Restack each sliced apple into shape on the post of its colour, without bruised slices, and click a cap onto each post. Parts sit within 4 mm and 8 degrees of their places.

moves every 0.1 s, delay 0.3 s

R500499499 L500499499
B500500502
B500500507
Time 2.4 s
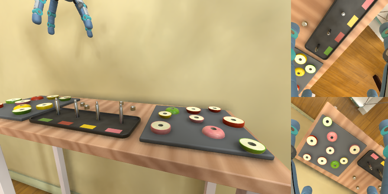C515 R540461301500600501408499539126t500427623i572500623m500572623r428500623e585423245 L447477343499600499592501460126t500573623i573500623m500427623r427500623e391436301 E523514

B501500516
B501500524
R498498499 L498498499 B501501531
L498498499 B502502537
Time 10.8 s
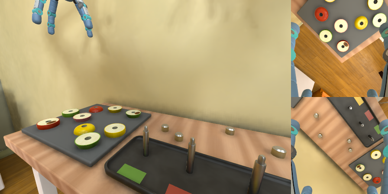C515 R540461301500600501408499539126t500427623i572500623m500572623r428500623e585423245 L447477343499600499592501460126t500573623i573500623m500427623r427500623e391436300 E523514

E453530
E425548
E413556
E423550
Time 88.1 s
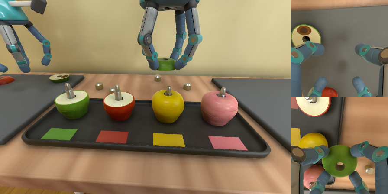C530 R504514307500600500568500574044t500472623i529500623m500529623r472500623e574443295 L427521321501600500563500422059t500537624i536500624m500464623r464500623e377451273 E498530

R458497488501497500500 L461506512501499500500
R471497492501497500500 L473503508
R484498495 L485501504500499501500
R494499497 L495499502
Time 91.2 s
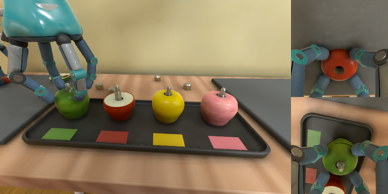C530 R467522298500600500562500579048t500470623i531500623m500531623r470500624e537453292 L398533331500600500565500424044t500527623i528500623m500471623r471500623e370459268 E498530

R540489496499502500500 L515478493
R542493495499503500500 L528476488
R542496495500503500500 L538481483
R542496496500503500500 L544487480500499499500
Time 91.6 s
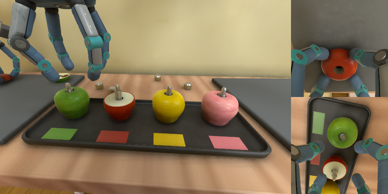C530 R476513297500600500562500578058t500464623i536500623m500536623r464500624e547444293 L399530331500600500565500424043t500527623i528500623m500471623r471500623e371457268 E498530

R541495496500503499500 L547489479
R541495496500503499500e538491496 L547489479500499500500e513490511
R542496495500502500500e539493494 L547489479499499500500
R542495495500502500500e541494492 L547489479499499500500
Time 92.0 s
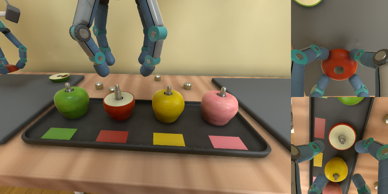C530 R494511295499600500566500575059t500464623i536500623m500536623r463500624e565441294 L414523324500600500566500425043t500527623i528500623m500471623r471500623e372453268 E498530

R541495496499503500500e540497490 L547490479500498500500
R541495496499503499500e540496487 L547490479
R542496496500503499500 L547490479500499499500
R541495496500503500500 L548490479499499499500
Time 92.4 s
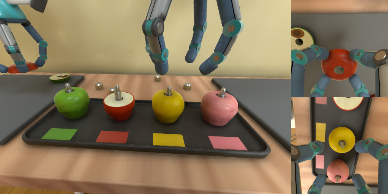C530 R512510294500600500569500573059t500464623i536500623m500536623r463500624e582438292 L435519316500600500567500426043t500527623i528500623m500471623r471500623e379449274 E498530

R541496495500503500500 L548493479499499500500
R540496496500503500500 L547495479500499500500
R536496496500502499500 L544496479500498499500e537494515
R530496496500502499500 L540496481e535493512
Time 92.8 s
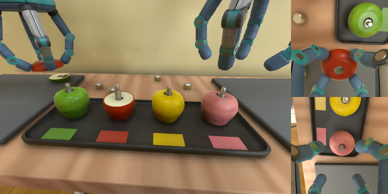C530 R530508292500600500572500569059t500464623i536500623m500536623r463500624e601437285 L455515307500600500569500427043t500527623i528500623m500471623r471500623e390446281 E498530

R522496497500502500500 L530497486500499500500
R515497498500502500500 L520498491
R507498499 L509498496
L502498499
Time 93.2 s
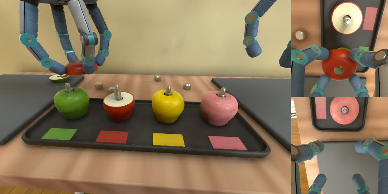C530 R546507291500600500575500567059t500464623i536500623m500536623r463500624e615438275 L475514298500600500570500429043t500527623i528500623m500471623r471500623e406443288 E498530

hold
hold
hold
L500499499
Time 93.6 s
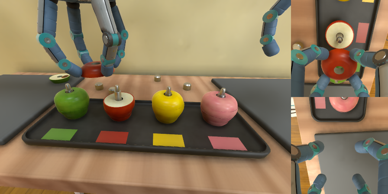C530 R550507290500600500576500565059t500464623i536500623m500536623r463500624e619438272 L480514296500600500570500429043t500527623i528500623m500471623r471500623e411443289 E498530

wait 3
R497500503t500509500i492500500m500491500r509500500 L506500499
R495503507t500512500i488500500m500488500r513500500 L513502499
R492506512t500512500i488500500m500488500r513500500 L515504499i492499498r507499497
R489508517t500503499i495500499m500495499r505500498 L514506499
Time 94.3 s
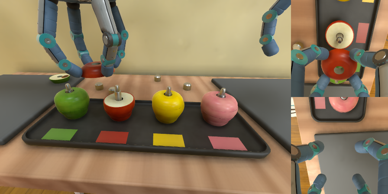C530 R550507291500600500576500565059t500464623i536500623m500536623r463500624e619438272 L480514296500600500570500429043t500527623i528500623m500471623r471500623e411443290 E498530

R486511521t500505498i492500497m500492497r508500497 L508509499
R484513525t500501499i498500499m500498499r503500499 L503511499
R482514527t500505499i494500499m500494499r507500499 L501512499
R482514528500499500500i496500499m500496499r505500499 L500512499
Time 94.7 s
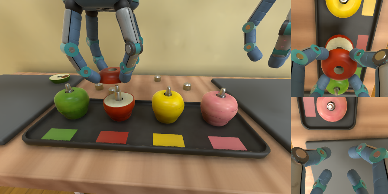C530 R546510297500600500576500565036t500475623i525500623m500525623r475500623e615440277 L486517296500600500570500429043t500527623i528500623m500471623r471500622e417445291 E498530

R482514528e477509517 L500513499
R482514527t500498501i501500501m500501501r499500501 L500513499t500496499i494499499m500506499r505499499
R482514527i503500502m500504502r495500502 L500508499t500499500i498500500m500502500r502500500
R483514527 L500502499t500501500i501500500m500499500r499500500
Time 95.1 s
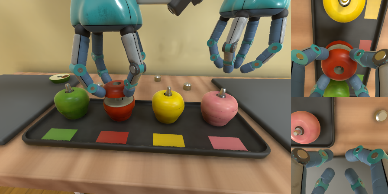C530 R539517310500600499575500566026t500480622i519500621m500519621r482500621e606445285 L487522296500600500570500429043t500527623i528500623m500471623r471500622e418448293 E498530

R485511523t500499501i502500501r497500501 L500495499t500502500i502500500m500498500r498500500
R488508518 L499488499t500503500i503500500m500497500r497500500
R492506513501499500500 L498479503t500504500i504500500m500496500r496500500
R495504509 L494474508t500495500i494500500m500505500r503500501
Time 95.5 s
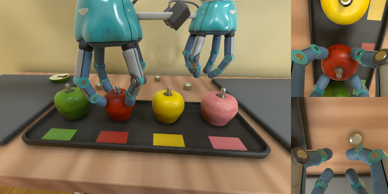C530 R531524322500600499575500566031t500478623i521500623m500522623r478500623e595450292 L487525296500600500570500429046t500529623i530500624m500470623r470500623e419450293 E498530

R497501504 L487479519t500494500m500505500r508500501
L481490529500501500500i493500499r510500500
L478501533500502500500t500495500i494500500m500505500r506500500e485506498
L478509534500502500500i496500500m500505500r504500500e488508499
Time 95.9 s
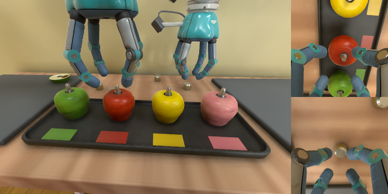C530 R528527327500600499575500567032t500477623i522500623m500522623r478500623e590453295 L485517299500600500570500429046t500529623i530500624m500469623r469500623e416446292 E498530

L479515533500502500500t500498499i497500499m500502499r503500499
L479518531501502500500t500499500i499500500m500503500r501500500
L481518527501502500500
L485515523501502500500
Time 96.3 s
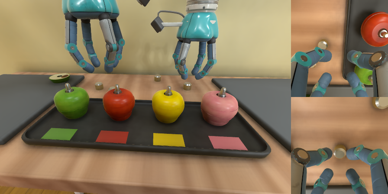C530 R528526327500600500575500567032t500477623i522500623m500522623r478500623e589454295 L476519314500600499569499427035t500523623i523500624m500475623r477500624e410448291 E498530

L490510516501502500500
L493507510
L496503505500501500500
hold
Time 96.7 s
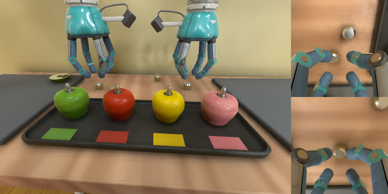C530 R528526327500600500575500567032t500477623i522500623m500522623r478500623e590453295 L468526325500600500566500425032t500522623i523500624m500477623r477500623e407455292 E498530

hold
hold
hold
L501498499
L501497499
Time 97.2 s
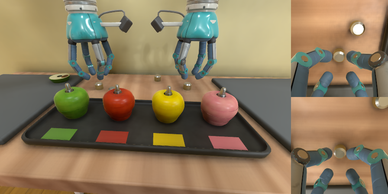C530 R528526327500600500575500567032t500477623i522500623m500522623r478500623e590453295 L467528327500600500565500424032t500522623i523500624m500477623r477500623e407456292 E498530

hold
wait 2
R500505499 L499505499
R500511499 L499512499
R500515499 L499516499
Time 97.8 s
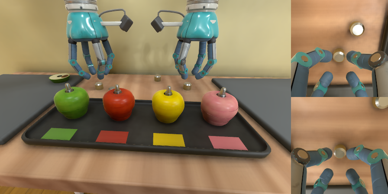C530 R528526327500600500575500567032t500477623i522500623m500522623r478500623e590453295 L467528327500600500565500424032t500522623i523500624m500477623r477500623e407456292 E498530

R500515499t500504500i496500500m500496500r504500500e497506502 L500515500t500495500i495500500m500505500r505500500
R500510499t500505500r505500500 L500510500t500494500i494500500r506500500
R500504499t500505500i495500500m500495500 L500504499t500494500i494500500m500506500r506500500
Rt500505500i495500500m500495500r505500500 Lt500494500i493500500m500506500r506500500
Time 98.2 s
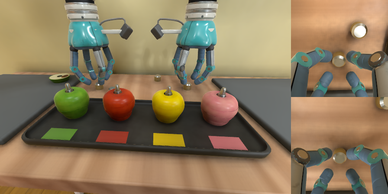C530 R528531327500600500575500567032t500477623i522500623m500522623r478500623e589456296 L467532327500600500565500424032t500522623i523500624m500477623r477500623e407459292 E498530

R500499499t500505500i495500500m500495500r505500500 Lt500494500i493500500m500506500r506500500
Rt500505500i495500500m500495500r505500500 Lt500494499i493500499m500506499r506500499
R500498499t500501500i499500500m500499500r503500500 L500497499t500498499i496500498m500503499r503500499
R500492499t500512494i483500491m500483491r517500491 L500492499t500487492i480500487m500520488r519500488
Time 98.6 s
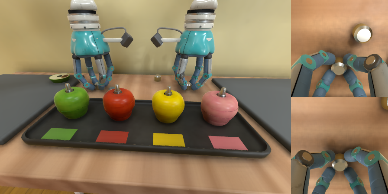C530 R528534327500600500575500567021t500483623i517500623m500518623r483500623e589457296 L467536327500600500565500424019t500515624i517500624m500483624r483500624e407461293 E498530

R500485498t500523485i469500477m500469477r531500477 L500486498t500476483i466500473m500534474r533500474
R501475491t500529476i461500464m500461464r538500464 L499477493t500470476i460500462m500540463r540500463
R502469481t500528478r536500466 L498470486i461500464r538500465
R504468470500503500500t500525480i461500464r534500470 L497467476500498500500t500472478m500539465
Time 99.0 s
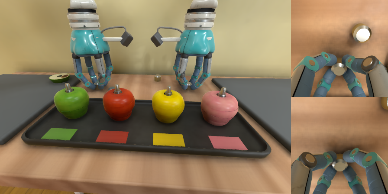C530 R528533327500600500575500567016t500486624i515500623m500516623r486500624e589456296 L467534327500600500565500424015t500513624i514500624m500485624r486500624e407460293 E498530

R505470463500505500500t500519487i465500472m500466474r527500480 L496468468500496500500e485475488
R505474459500507500500t500516490i468500477m501470479r523501484 L496472463500494500500
R505479457500508500500m501469477r524501484e513479487 L496478460500492501500
R506485458500508500500t500517489i468501476m501469477r524501483e511482488 L495485461499492501500
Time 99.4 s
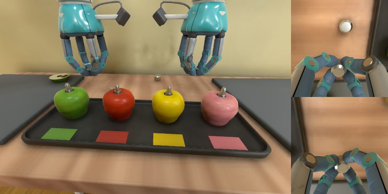C530 R528522320500600500576500565012t500490621i515500623m500515623r490500620e593449293 L466523321500600500566500425012t500511622i513500623m500486623r487500622e403453290 E498530

R505490461499508500500e509487490 L495491465499492500500
R503494471499507500500 L497495474500493500500
R502497481500506500500i468501476m501469477r524501483 L498497483500495500500
R502498491i468501476m502469477r524501483 L500498491
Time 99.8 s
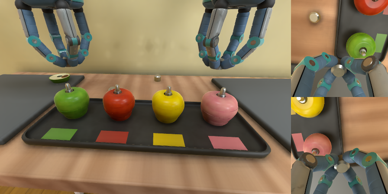C530 R531513302500600501582500557013t500489622i515500623m500515623r489500621e599440287 L464514305500600500574500432012t500511622i513500623m500486623r487500622e397444285 E498530

R501498497i468501476m502469477r524502484
Ri468502476m502469477r524502484 L500498499
Ri468502476m502469477r524502484
R499499499t501517489i468502475m502468476r524502483 L500499500
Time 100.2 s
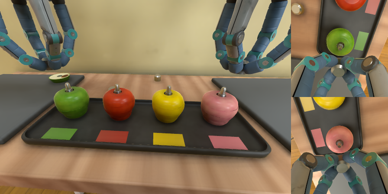C530 R532512293500600500587500549013t500489622i515500623m500515623r489500621e601438285 L463513297500600500579500438012t500511622i513500623m500486623r487500622e395442283 E498530

R498500499t501517489i468502475m502468476r524502483 L503500500
R496502499t501517489i468502475m502468476r524502483 L506502500
R495506498t501517489i468502475m503468476r524502483 L508505499
R496509498t501517489i468502475m503468476r524503484 L507507499
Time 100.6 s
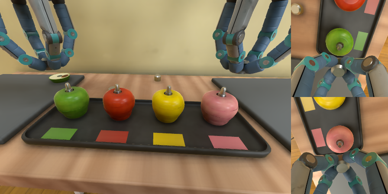C530 R531512293500600500587500550013t500489622i515500623m500515623r489500621e601438285 L463513297500600500579500438012t500511622i513500623m500486623r487500622e395442283 E498530

R498512498t501517489i468502475m503468476r524503484 L504510499
R499514499t501517489i468502475m503468476r524503484 L501511499
R499512499t501516490i468503475m503468476r523503484 L500510500
R500508499t501516489i468503475m503468475r523503484 L500508499
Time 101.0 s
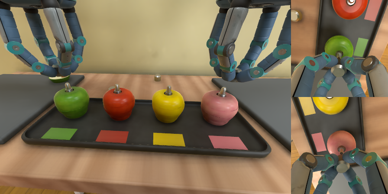C530 R530515293500600500587500549013t500489622i515500623m500515623r489500621e599439287 L466516297500600500579500438012t500511622i513500623m500486623r487500622e397443285 E498530

R501510499t501519487i465502471m503465471r527503480 L500506499
R501513499t500523483m500464471r532500473 L500507500
R501517499t500525480i462500468m500461467r535500468 L500508500
R501521500r534500469 L500510500
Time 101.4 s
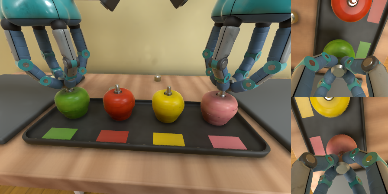C530 R529518293499600501587500550013t500489621i514500622m500515622r489500621e598441288 L466520297500600500579500438012t500511622i513500623m500486623r487500622e398446286 E498530

R502524501t500523482i463500469m500461467 L500514501
R502524501r533500471 L500515501
R500500503500500500500t500521484i464500472 L500500503499500500500
R501499503t500520485i465500475
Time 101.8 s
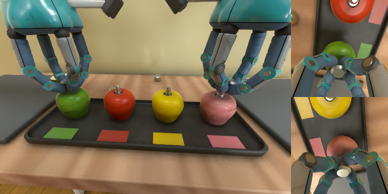C530 R529520293499600502587500550012t500492619i514500620m500517622r490500620e598442290 L466522298500600502579501438012t500511622i513500622m500486622r487500622e398448288 E498530

Ri463500471m500459465
R500502500499500500500
Rt500519486i461500468r529500474
R501502500
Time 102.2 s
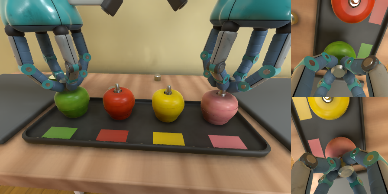C530 R529519293499600503587500550010t500494618i515500621m500518623r493500618e598442289 L466522298500600501579500438012t500511622i512500622m500486622r487500622e398447287 E498530

R501499500499500499500 L500499501
R501495500498500499500 L500498501
R501489500497500499500i461500466 L500498501
R500484500498500499500t500518487i462500468m500460468r528500477 L500498501500500500500
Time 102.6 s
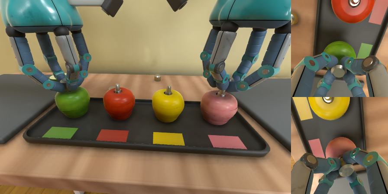C530 R529519293498600503587500550010t500494618i515500622m500518623r493500618e598442289 L466522298500600501579500438012t500511622i512500622m500486622r487500622e398447287 E498530

R500488500t500513492i468500477m500466477r521500485
Rt500512492i469500478m500467478r521500486
Rr521500485
Rt500513491r522500484 L500498501500500500500
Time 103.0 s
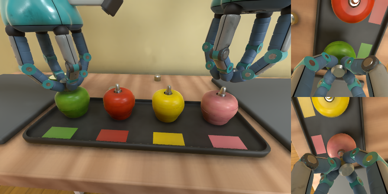C530 R529515293500600499587500549011t500494618i515500622m500518623r493500619e598440288 L466522298500600500578500438012t500511622i512500622m500486622r487500622e398447286 E498530

hold
hold
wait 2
R500500499
hold
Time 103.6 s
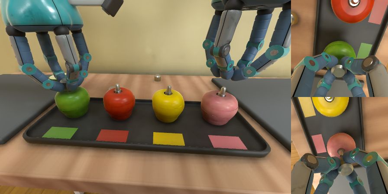C530 R529515293500600499587500549012t500493619i515500622m500518624r492500620e598440288 L466522298500600500578500438012t500511622i512500622m500486622r487500622e398447287 E498530

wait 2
R500499499502500499500 L500499501t500483489i475500483m500525484r525500484
R499499499504500499500 L500500501t500498499i497500499m500503499r503500499
R499499498505500499500 Lt500501500i501500500m500499500r499500500
R500499498505500498500 Lt500502500i502500500m500498500r498500500
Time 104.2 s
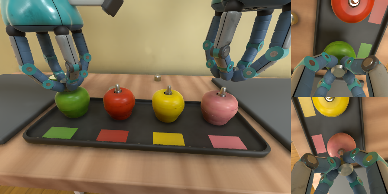C530 R529515293500600499587500549012t500493619i515500622m500518624r492500620e598440288 L466522298500600500578500438012t500511622i512500622m500486622r487500622e398447287 E498530

R499499499505500498500 L500494500t500503499i503500499m500497499r498500499
R499499499505500498500 L501487502t500507500i507500500m500494500r494500500
R500499498505500498500 L506482512t500508500i508500500m500493500r493500500
R500499497506500498500 L513483524i506500501m500496501r493500500
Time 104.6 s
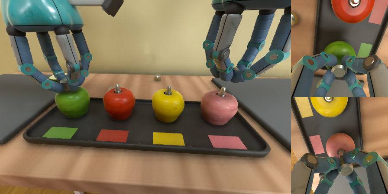C530 R529515293502600506587495549012t500493619i515500622m500518624r492500620e596439288 L466522298500600500578500438017t500514623i514500623m500484623r484500623e398448287 E498530

R500499498505500498500 L518495533500503500500t500503500r497500500
R499499499505500499500t500514490i469500477m500468479 L519509537500506500500
L516521532500509500500r501500500
L513527525501510500500t500500501
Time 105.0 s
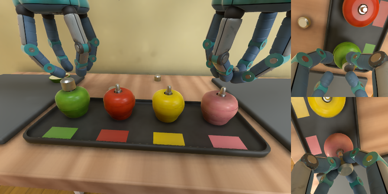C530 R528515292505599514587488549012t500493619i515500622m500518624r492500620e593437288 L469516304500600500578500438031t500522623i521500623m500478623r478500623e401446287 E498530

L509522517501509500500e514514507
L505514510501507500500
L503506504501504500500
L501502500
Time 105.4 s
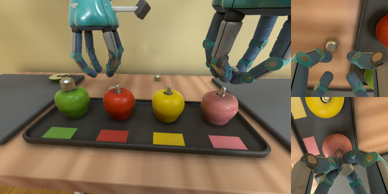C530 R528515292506598518586485548012t500493619i515500622m500518624r492500620e592436288 L476524318500600500570500429032t500523623i522500623m500478623r477500623e411454293 E498530

hold
hold
R500502498 L499504498
R500505497 L499510497
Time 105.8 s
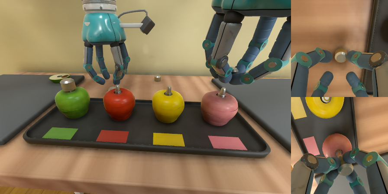C530 R528516292506598518587485548012t500493619i515500622m500518624r492500620e592436288 L478528321500600500565500424032t500523624i522500623m500478623r477500623e414456294 E498530

R500507498 L500514497
R500507499 L500513498t500495500i495500500m500505500r503500501
R500506499 L500509499t500494500r504500501
R500504499 L500504500t500494500i494500500m500506500r505500500
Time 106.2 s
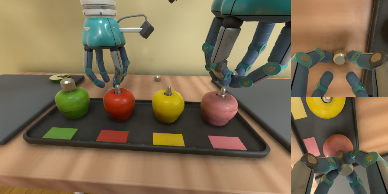C530 R528517292506598518587486548012t500493619i515500622m500518624r492500620e591437289 L477531320500600500566500424032t500523624i522500623m500478623r477500623e414458294 E498530

R500503499 Lt500494500i494500500m500506500r506500500
R500503499 Lt500494500i494500500m500506500r506500500
R500502499 Lt500494500i494500500m500506500r506500500
Rt500511493i475500484m500475486r517500489e497496499 L500498499t500500499i499500499m500501499r506500499
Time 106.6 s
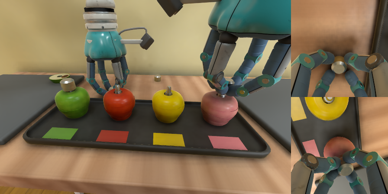C530 R528520292506598518587486548012t500493619i515500622m500518624r492500620e591439290 L477535320500600500566500424022t500517624i518500623m500482624r480500624e414460294 E498530

Rt500504498i491500496m500491497r506500497 L500496499t500492495i489500494m500511494r510500495
Rt500499500i501500500m500501500r499500500 L500492499t500480487i473500482m500528481r525500483
R501498499499500500500t500498500i502500500m500502500r498500500 L500487499t500471479i462500468m500538468r536500469
R501498500497500501500t500497500i503500500m500503500r497500500 L500484499t500471479i462500467m500538467r536500469
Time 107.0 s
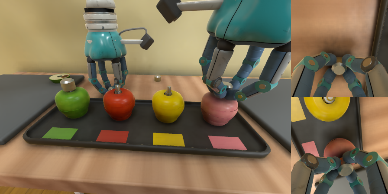C530 R528522292506598518587485548012t500493619i515500622m500518624r492500620e590439290 L477535320500600500565500424017t500515625i515500625m500484625r485500624e414460294 E498530

R501498501495500502500t500496500i503500500m500503500r496500500 L500480499t500477485i469500477m500532477r529500479
R501497502494500502500t500491501i505500500m500504499r492500501 L500477499t500478486m500531478
R501496501493500502500t500491502m500501499r491500502 L500478499
R501496501493500503500t500492502i502500500 L500482499m500531477
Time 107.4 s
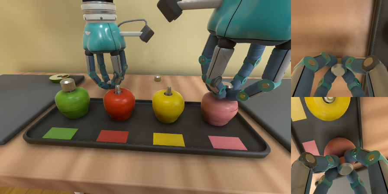C530 R528521292506599516587487548017t500490620i518500623m500521624r489500620e591438290 L477531320500600500565501424012t500512623i513500623m500487623r487500622e413458294 E498530

R501497502493500503500t500495502r495500502 L500487499
R501497502494500502500 L500490499
R501498500r498500501
R501499499499500500500
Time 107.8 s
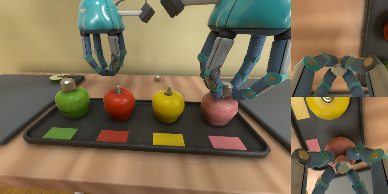C530 R529521293503600507587494549028t500482621i522500623m500523623r482500622e595440289 L477523320500600500566500424013t500512623i513500623m500487623r487500622e413453293 E498530

R500499499
Rm500499500
hold
hold
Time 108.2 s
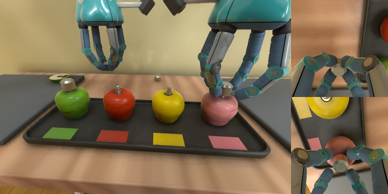C530 R529520293500600500587500550032t500478623i522500623m500523623r478500623e597442289 L477520320500600500566500424013t500512623i513500623m500487623r487500622e412452293 E498530

R500498499t500504500i496500500m500494500r505500500
R500497500
Rt500504500i496500500m500494500r505500500
Rt500504500i495500500m500494499r505500499
Rt500504501m500494500r505500500
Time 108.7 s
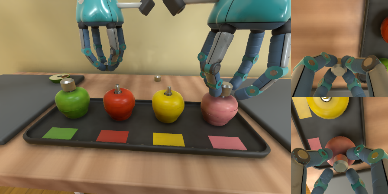C530 R529520293501600500587500550029t500479623i522500623m500522624r479500623e597442289 L477521320500600500566500424013t500512623i513500623m500487623r487500622e412452293 E498530

Rt500504500i495500500m500494500r505500500
Rt500499500i495500500m500500499r499500500
R500500499t500512494i484500492m500482490r516500491
R500501499t500523485i470500478m500468476r531500477
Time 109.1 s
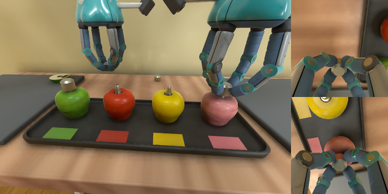C530 R529520294501600500587499550018t500484623i517500623m500515624r484500623e597441289 L477521320500600500566500424013t500512623i513500623m500487623r487500622e412452293 E498530

R500502499t500524484i468500475m500467474r533500475
R500505499t500521486i472500479m500470478r529500479
R500508499t500520487i473500480
R501512499t500522485i470500477m500467475r532500476 Lm501531477
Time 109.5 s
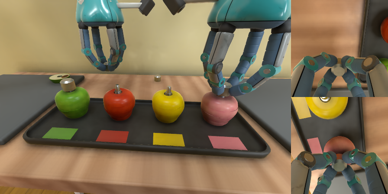C530 R529520294500600500587500549014t500486623i514500623m500513623r486500622e597442289 L477521320500600500566500424013t500512623i513500623m500487623r487500622e412452293 E498530

R501513500t500525482i467500472m500464470r534500471 Lm501531478
R501507499499500500500t500527479i464500468m500462465r537500467 Lm501531478
R501500499t500527480m500462466 L500499501m501531477
R500496499r536500468 Lm501531477
